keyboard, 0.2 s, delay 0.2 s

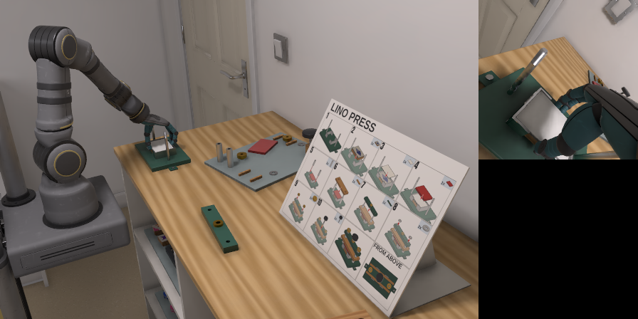R -287 667 1535, -1 100 1, 91 0 42, 56, tips 13 5 104, 19 73 105, 6 73 105. Base. Camera 1652, -3 43 90, 100 7 0

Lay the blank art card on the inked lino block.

> d1 r7 w1 z5 thumb 0 -3 0 index 0 3 0 middle 0 3 -1
